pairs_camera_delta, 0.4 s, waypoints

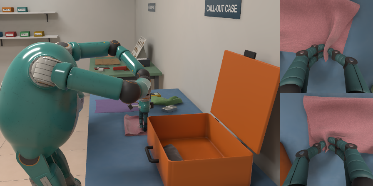R 23 177 1577, 1 97 26, -18 -25 95, 6, tips 0 -11 146, 12 11 147, -12 12 147. L 21 130 1743, 1 96 27, -10 -27 96, 6, tips 0 12 146, 12 -11 147, -12 -11 147. Base. Camera 1419, -1 -96 -27

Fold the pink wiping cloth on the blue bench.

R: rotation rx=+0.1 ry=-0.1 rz=+0.0 grip=-6 thumb thumb_x=+0 thumb_y=+9 thumb_z=+0 index index_x=+0 index_y=-10 index_z=+0 middle middle_x=+0 middle_y=-9 middle_z=+0 | L: rotation rx=+0.0 ry=+0.2 rz=+0.1 grip=-6 thumb thumb_x=+0 thumb_y=-6 thumb_z=-1 index index_x=+0 index_y=+9 index_z=+0 middle middle_x=+0 middle_y=+8 middle_z=-1 | base forward=+0 left=+0 turn_left=+0.0
